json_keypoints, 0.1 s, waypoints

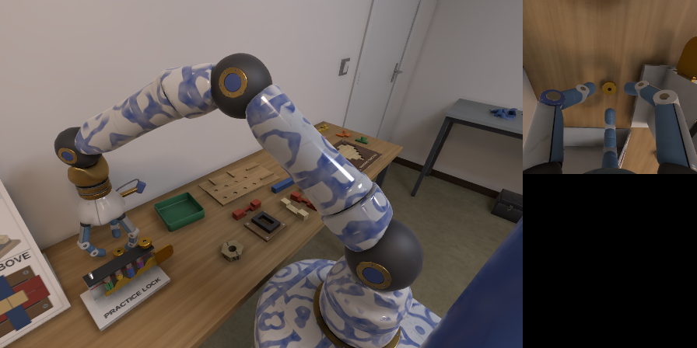R 514 306 45, -1 -1 -100, -95 32 1, 48, tips 0 -32 147, 28 16 146, -27 16 147. Base. Camera -22 335 529, 63 -56 -54, -64 -77 5
{"arm": {"points": [515.2, 307.2, 164.5, 545.9, 295.6, 44.2, 481.8, 317.3, 44.8], "thumb": [0.0, -31.8, 146.8], "index": [27.8, 16.0, 146.4], "middle": [-27.2, 16.0, 146.9]}, "base": [0.0, 0.0, 0.000]}

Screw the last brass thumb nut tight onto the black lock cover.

{"arm": {"points": [515.2, 307.5, 140.5, 545.8, 295.3, 20.2, 481.9, 317.5, 20.8], "thumb": [0.0, -31.9, 146.8], "index": [27.5, 15.8, 147.1], "middle": [-27.3, 16.0, 146.8]}, "base": [0.3, -0.2, 0.000]}
